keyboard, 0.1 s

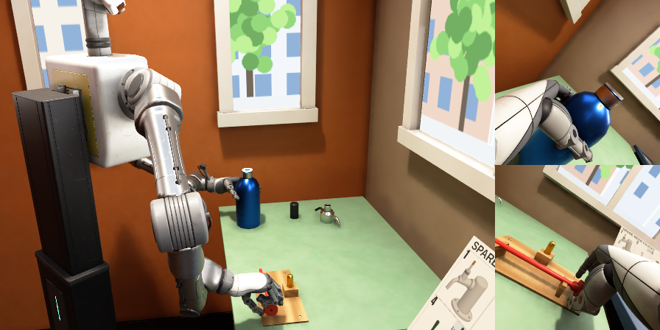R 38 763 1058, 41 90 12, 90 -42 7, 25, tips 14 22 134, 16 80 135, 7 47 80, -11 44 71. L -19 670 1651, 63 17 -76, -77 0 -64, 89, tips 10 3 135, 25 -102 135, 7 -103 136, -11 -103 132. Base. Camera 1564, -1 32 95, 100 3 0

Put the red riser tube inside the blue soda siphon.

R> r1 w1 x4 thumb 1 3 0 index 0 -3 0 L> x15 ring 0 1 1
